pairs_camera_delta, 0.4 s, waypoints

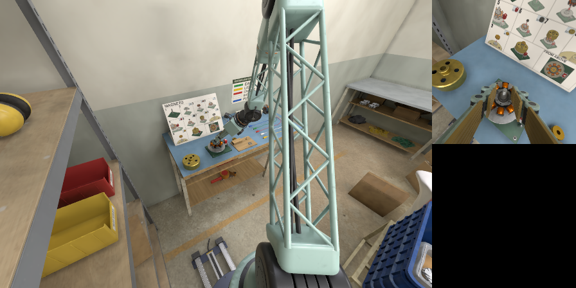R 6 -33 1049, -53 40 75, 51 -55 66, 38. Base. Camera 744, 0 -77 -64

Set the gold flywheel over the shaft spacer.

position x=-4 y=-35 z=-34 | base forward=+0 left=+0 turn_left=+0.0
